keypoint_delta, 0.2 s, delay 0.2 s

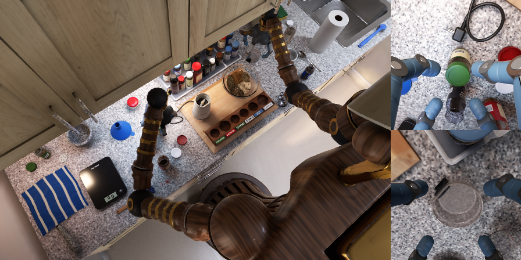R 391 1255 952, 0 100 -1, 67 0 75, 110, tips 0 -65 179, 64 0 179, 0 64 179, -64 0 179. L -137 1184 459, -8 100 3, 93 6 36, 67, tips 0 43 179, 43 0 179, 0 -43 179, -43 0 179. Base. Camera 1333, 3 94 34, 100 -3 0

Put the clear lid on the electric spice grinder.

R500503499503501505495500500t500500500i500500500m500500500r500500500 L500503501505500501496500498t500500500i500500500m500500500r500500500 B500500500
